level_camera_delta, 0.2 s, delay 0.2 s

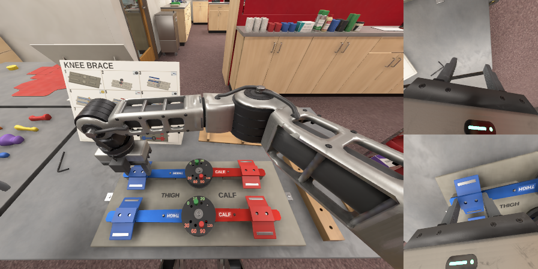R -194 376 199, -1 100 1, 100 1 1, 51. L -440 281 82, 0 100 0, -42 0 -91, 62. Base. Head 0 47. Camera 430, 0 73 68, 100 0 0

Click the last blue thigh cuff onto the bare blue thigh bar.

R500504500500500499490 L500500500
